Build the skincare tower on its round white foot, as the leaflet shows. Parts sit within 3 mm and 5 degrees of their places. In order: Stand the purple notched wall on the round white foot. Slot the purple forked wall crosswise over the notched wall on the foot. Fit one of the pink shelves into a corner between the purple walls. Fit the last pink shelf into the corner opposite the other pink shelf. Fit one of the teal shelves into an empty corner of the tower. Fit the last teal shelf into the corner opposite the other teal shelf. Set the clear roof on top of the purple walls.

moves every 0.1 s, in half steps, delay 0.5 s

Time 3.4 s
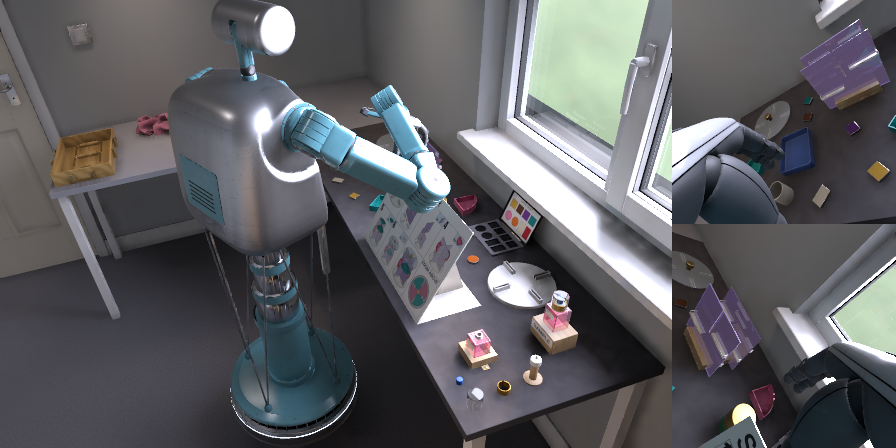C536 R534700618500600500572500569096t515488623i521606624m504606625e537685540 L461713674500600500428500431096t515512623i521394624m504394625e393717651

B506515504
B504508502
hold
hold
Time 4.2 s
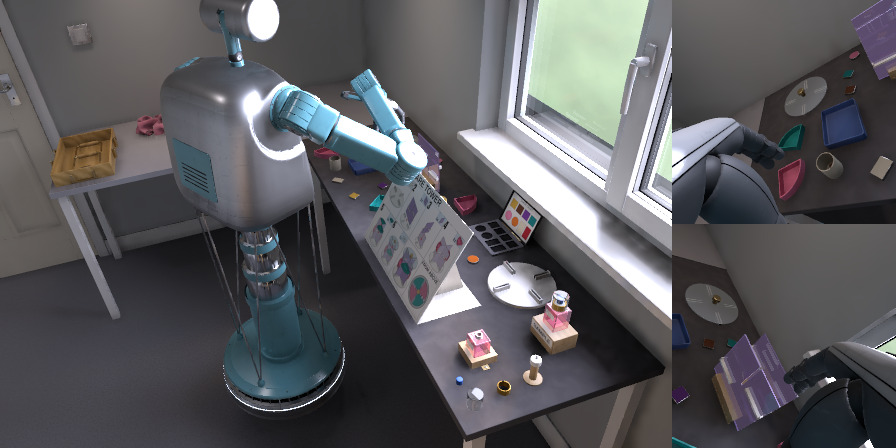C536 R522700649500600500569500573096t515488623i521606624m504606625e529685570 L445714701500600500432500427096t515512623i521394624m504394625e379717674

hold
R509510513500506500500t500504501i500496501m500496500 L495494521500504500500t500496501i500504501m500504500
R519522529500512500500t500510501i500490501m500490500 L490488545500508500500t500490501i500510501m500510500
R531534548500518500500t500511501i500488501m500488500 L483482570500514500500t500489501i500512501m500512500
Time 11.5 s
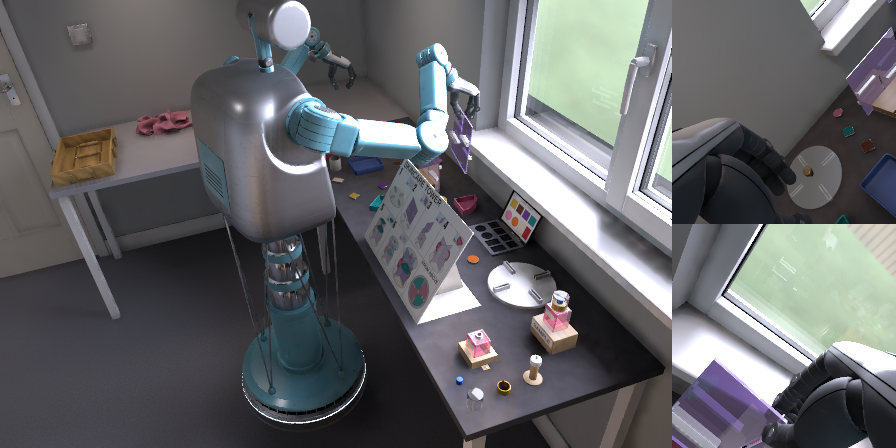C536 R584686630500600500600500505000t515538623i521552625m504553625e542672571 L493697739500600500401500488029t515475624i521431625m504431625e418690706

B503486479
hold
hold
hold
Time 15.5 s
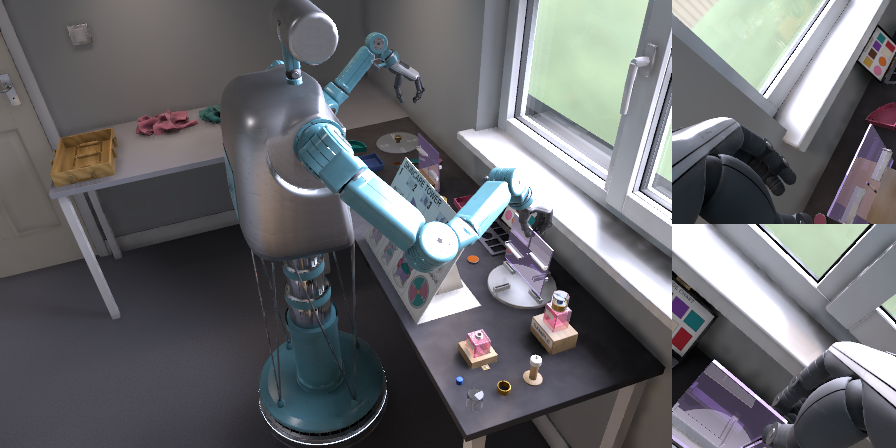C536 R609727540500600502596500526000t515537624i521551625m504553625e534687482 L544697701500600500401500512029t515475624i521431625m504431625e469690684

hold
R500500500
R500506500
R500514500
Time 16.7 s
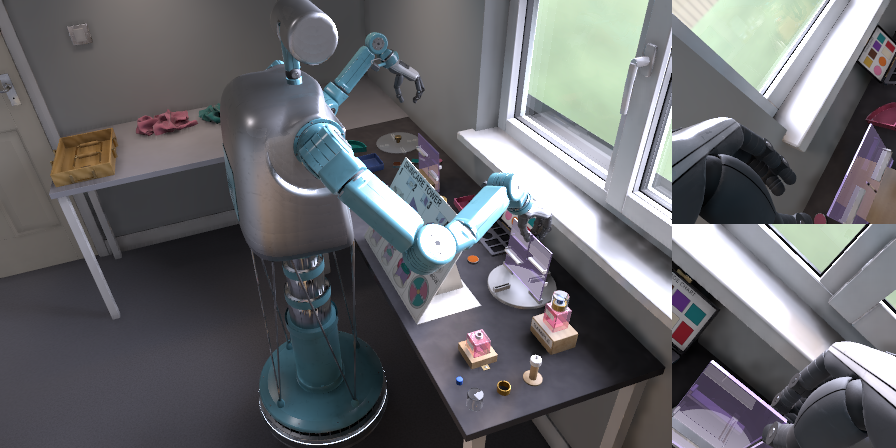C536 R609730539500600502596500526000t515538624i521552625m504553625e533688481 L544696701500600500401500512029t515475624i521431625m504431625e469690684

R492524506
R492522504
R493520502
hold
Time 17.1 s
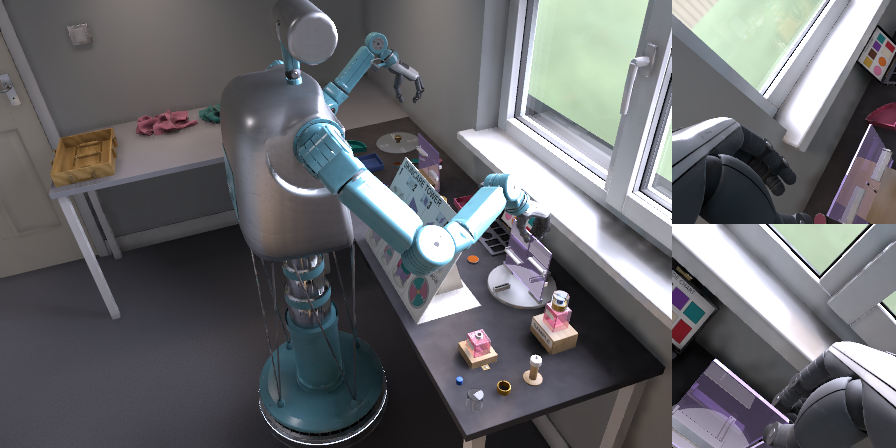C536 R608730540503600500596497526000t514538623i521552625m504553625e532689481 L544696701500600500401500512029t515475624i521431625m504431625e469690684

hold
hold
hold
Rt503508498
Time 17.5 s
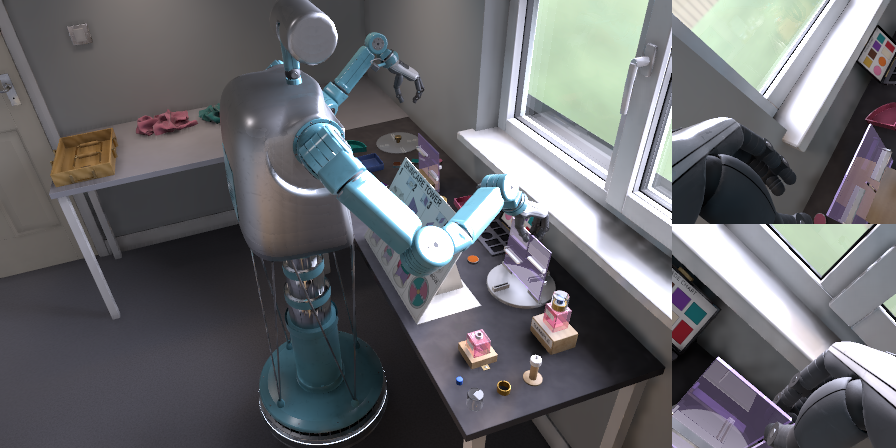C536 R608731541504600500596496526000t514539623i521552625m504553625e532690482 L544696701500600500401500512029t515475624i521431625m504431625e469690684

R496516499
R496506499
R496502499
R498502499497500501500
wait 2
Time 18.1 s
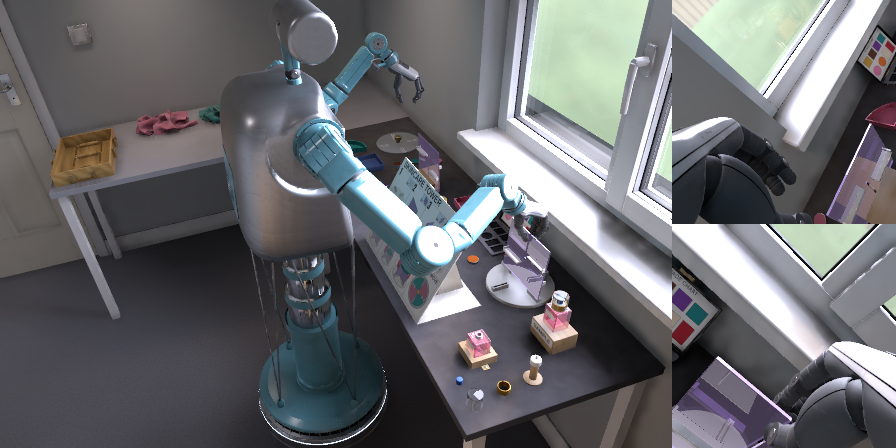C536 R608731541504600500596496526000t514539623i521552625m504553625e532690482 L544696701500600500401500512029t515475624i521431625m504431625e469690684

R502498501502500501500
R506494502506500502500
R508490501506498502500
R508488502506498502500
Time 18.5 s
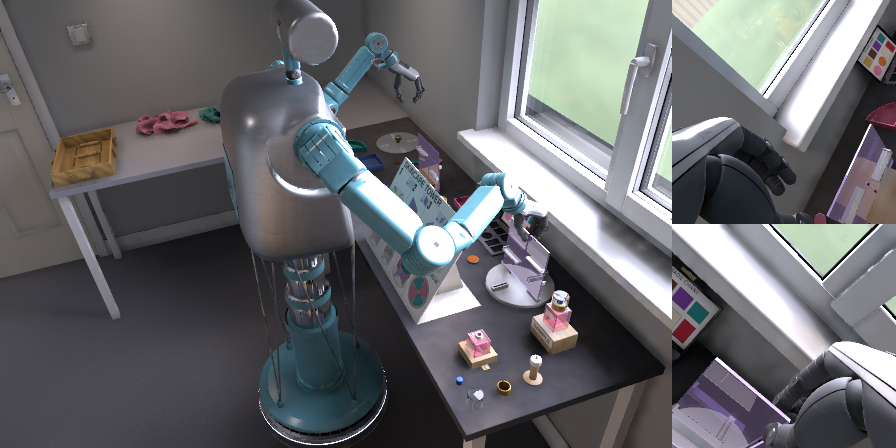C536 R607731541503600499596497526000t515538623i521552625m504553625e532689482 L544696701500600500401500512029t515475624i521431625m504431625e469690684

R506492502
hold
hold
hold
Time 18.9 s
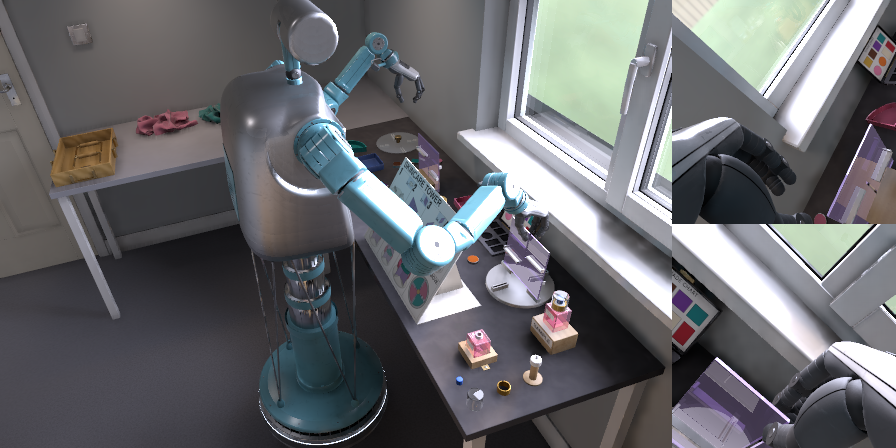C536 R608730541502600501596498526000t515538623i521552625m504553625e532689482 L544696701500600500401500512029t515475624i521431625m504431625e469690684

R496494499
R492492498500498500500
hold
hold
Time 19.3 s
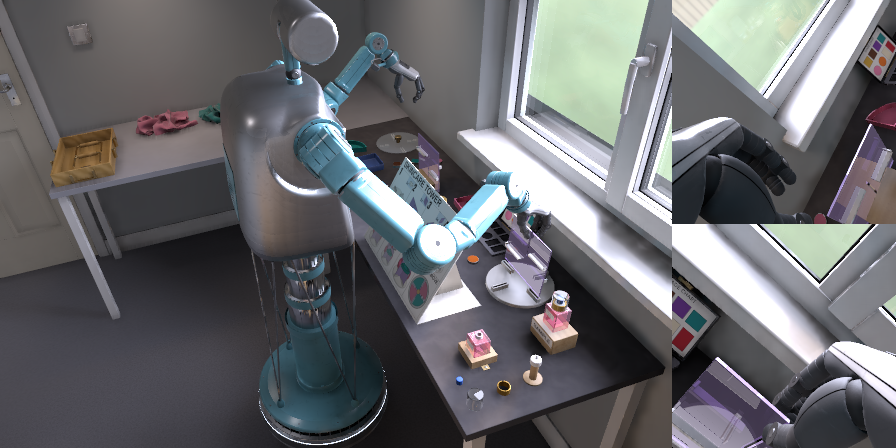C536 R609729541502600503596498527000t515538623i521552625m504553625e533689482 L544696701500600500401500512029t515475624i521431625m504431625e469690684

R500500500
hold
hold
hold
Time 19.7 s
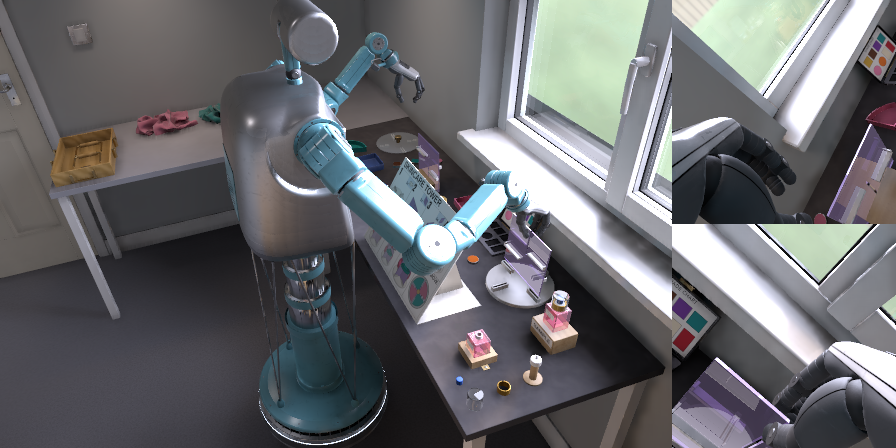C536 R608728541502600503596497528000t515538623i521552625m504553625e533688481 L544696701500600500401500512029t515475624i521431625m504431625e469690684

hold
R501500498
hold
hold
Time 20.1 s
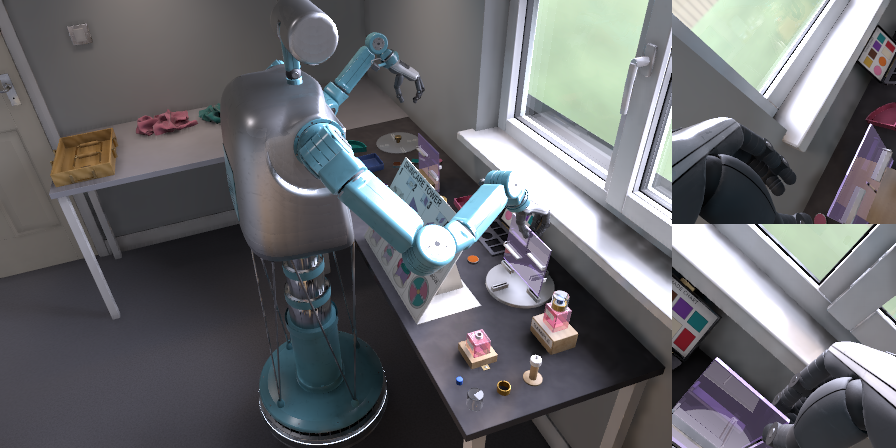C536 R608728541502600503596498528000t515538623i521552625m504553625e532688481 L544696701500600500401500512029t515475624i521431625m504431625e469690684

hold
R497502503
R496504505
hold
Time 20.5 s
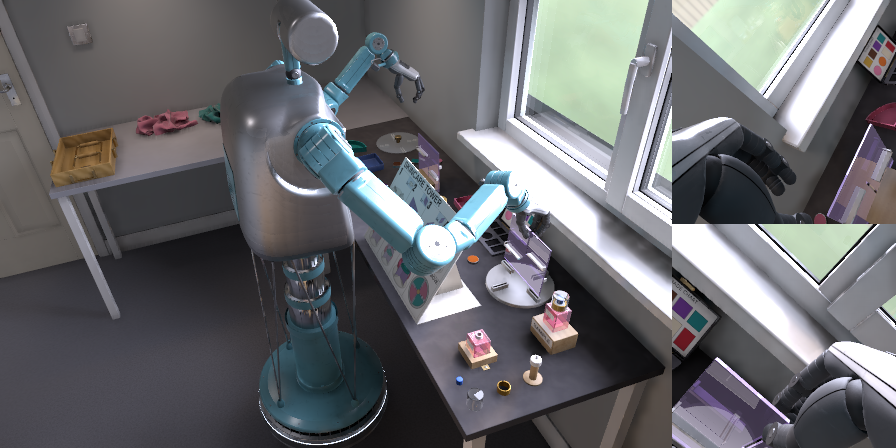C536 R608728541502600503596498528000t515538623i521552625m504553625e532688481 L544696701500600500401500512029t515475624i521431625m504431625e469690684

R499502502
R500508500
R501514498
R501510496
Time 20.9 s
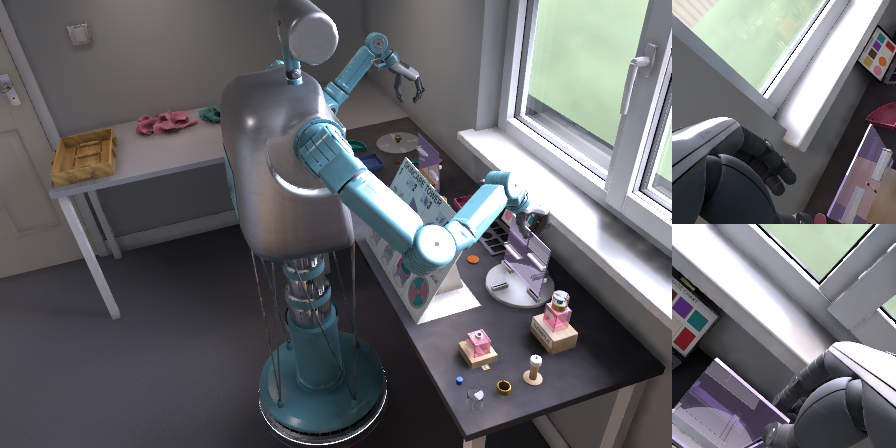C536 R608728541502600503596498528000t515538623i521552625m504553625e532688481 L544696701500600500401500512029t515475624i521431625m504431625e469690684

R500504494
R499504497499500497500
R495506503497500495500
R492508506497500495500
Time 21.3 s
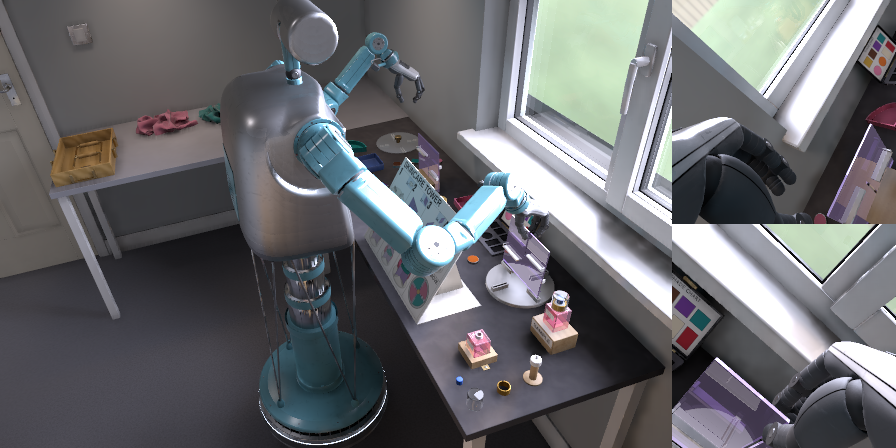C536 R607730541502600503596498528000t515538623i521552625m504553625e532689481 L544696701500600500401500512029t515475624i521431625m504431625e469690684

R492510504
R492510504497500497500
R494508504497500495500
hold
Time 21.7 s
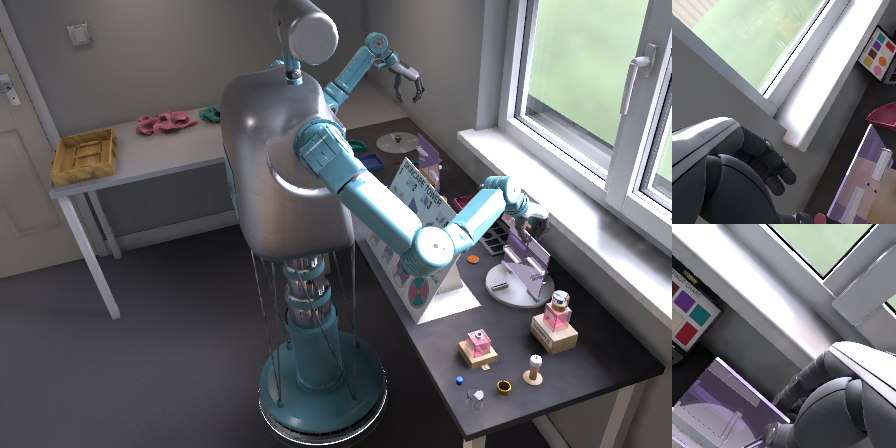C536 R607732540503600503596497528000t515538623i521552625m504553625e531689481 L544696701500600500401500512029t515475624i521431625m504431625e469690684

hold
hold
R500502500t502505499i500496499m500498499
Rt500499500i500499500m500499500
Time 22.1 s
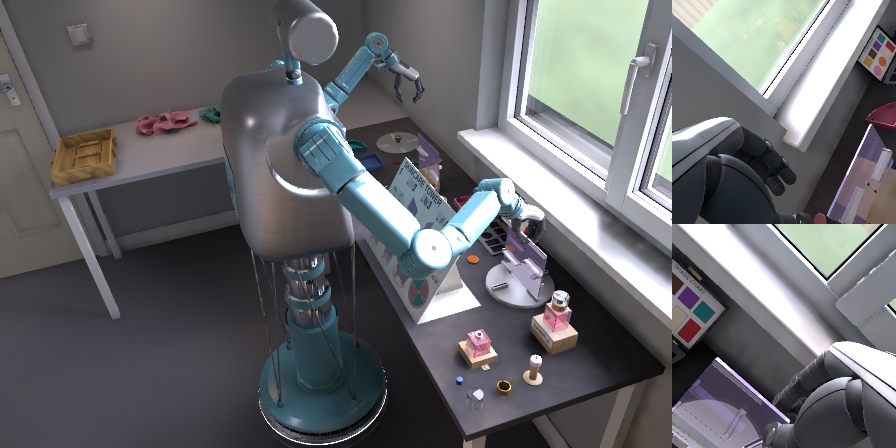C536 R606734541506600501596494528000t515538623i521552625m504553625e530691481 L544696701500600500401500512029t515475624i521431625m504431625e469690684

Ri500501500m500501500
Rt500498500i500502500m500502500
Rt500498500i500503500m500503500
Rt500497500i500503500m500503500
Rt500492500i500511500m500510500
hold
Rt501496501
hold
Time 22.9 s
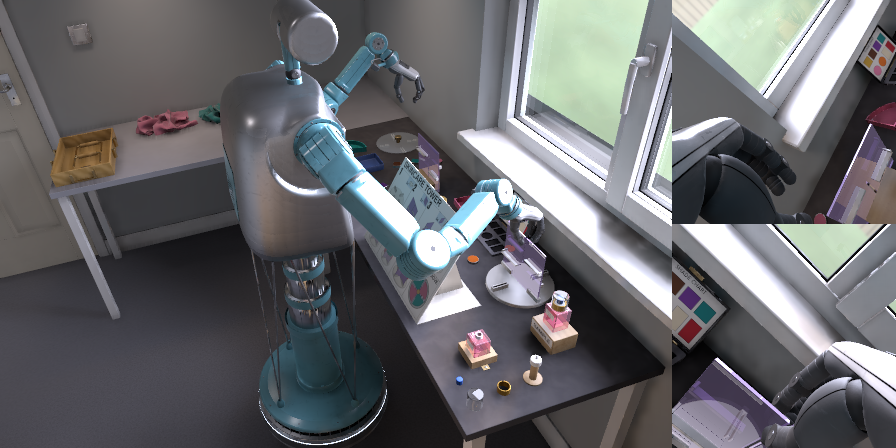C536 R606734542507600501596493528003t515536624i521553626m504554625e530691481 L544697701500600500401500512029t515475624i521431625m504431625e469690684

R500492500
R500478500
R501466498
R500462500
